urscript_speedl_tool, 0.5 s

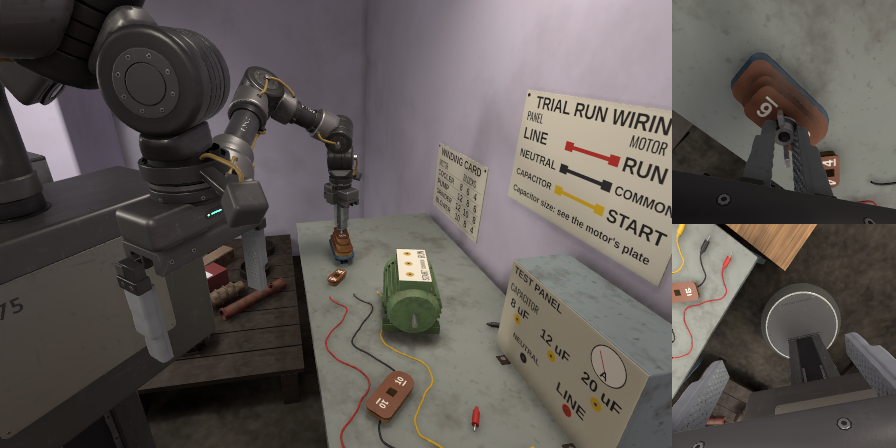R -123 226 296, 0 100 0, -52 0 -85, 110. L 9 486 1045, 0 100 0, 63 0 -78, 17. Camera 1400, -1 42 91, 100 2 0

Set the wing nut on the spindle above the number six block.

speedl(in_tool([0.000, 0.000, 0.000, 0.00, 0.00, 0.00]), a=5) # right
rq_move(0) # right
speedl(in_tool([-0.002, 0.002, 0.011, 0.01, 0.00, 1.63]), a=5) # left
rq_move(255) # left
